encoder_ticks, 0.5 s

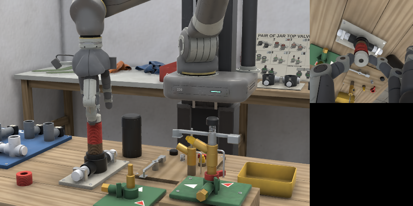R joints -35 50 -73 99 26 84 83, 591 -135 169, 0 0 -100, -93 -36 0, 28, tips 0 -27 175, 30 108 170, 0 24 177, -30 110 169. Torso joints 776. Camera 1680 459 456, -91 -35 -21, -36 93 -1
1652,2618,1219,3179,2349,3006,2997,28,0,-27,175,30,108,170,0,24,177,-30,110,169,776

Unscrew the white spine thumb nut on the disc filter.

1734,2486,1396,3186,2232,2879,2477,13,0,-3,165,30,103,173,0,-11,161,-30,99,174,776
